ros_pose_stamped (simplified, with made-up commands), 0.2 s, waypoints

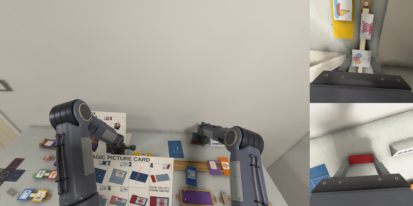R 670 -185 14, 25 -1 -97, -4 -100 0, 74. L 430 302 29, 0 0 -100, -99 -13 0, 57. Base. Camera 60 17 818, 78 15 -61, 19 -98 0
right_pose: {position: {x: 0.6695, y: -0.1847, z: 0.0144}, orientation: {x: 0.992, y: -0.022, z: 0.128, w: 0.003}}
right_gripper: {position: 0.0743}
left_pose: {position: {x: 0.4302, y: 0.3020, z: 0.0294}, orientation: {x: 0.752, y: -0.659, z: -0.002, w: 0.000}}
left_gripper: {position: 0.0572}
base: {forward: 0.0000, left: 0.0000, turn_left: 0.000}

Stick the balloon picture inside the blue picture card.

right_pose: {position: {x: 0.6628, y: -0.1859, z: 0.0555}, orientation: {x: 0.992, y: 0.011, z: 0.127, w: -0.001}}
right_gripper: {position: 0.0702}
left_pose: {position: {x: 0.4398, y: 0.2822, z: 0.0671}, orientation: {x: 0.753, y: -0.658, z: -0.002, w: 0.000}}
left_gripper: {position: 0.0541}
